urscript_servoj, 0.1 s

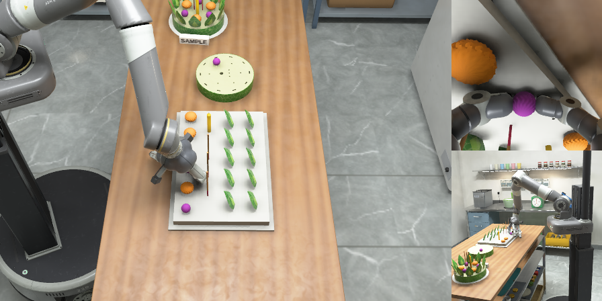R joints 23 56 -42 104 55 66 118, 446 -390 36, 29 18 -94, -45 89 3, 21, tips 0 -26 157, 30 119 162, 0 18 159, -30 121 160. Torso joints 868. Base. Camera 183 -1234 1293, 25 55 -80, 92 -40 1
servoj([0.3966, 0.9689, -0.7314, 1.8221, 0.9654, 1.1577, 2.0550])
rq_move(220)
set_thumb([0.000, -0.026, 0.157])
set_index([0.030, 0.119, 0.162])
set_middle([0.000, 0.018, 0.159])
set_ring([-0.030, 0.121, 0.160])
set_torso([0.868])
set_base([0.000, 0.000, 0.0000])

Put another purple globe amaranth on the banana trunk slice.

servoj([0.3950, 0.9636, -0.7343, 1.8234, 0.9597, 1.1610, 2.0576])
rq_move(245)
set_thumb([0.000, -0.023, 0.156])
set_index([0.030, 0.112, 0.168])
set_middle([0.000, 0.013, 0.157])
set_ring([-0.030, 0.113, 0.166])
